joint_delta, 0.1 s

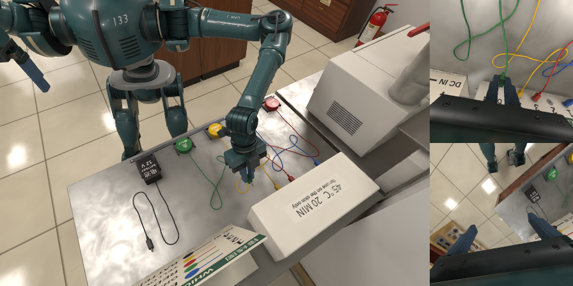R joints 140 28 -108 91 -47 97 -121, 403 -109 367, 0 0 -100, 0 100 0, 110. L joints 108 66 -119 97 -100 67 -119, 508 410 75, 26 14 -96, -45 89 1, 13. Torso joints 386. Base. Camera 785 301 680, -56 2 -83, 6 100 -1

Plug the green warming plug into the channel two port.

L508575503500495504427487 B500500500
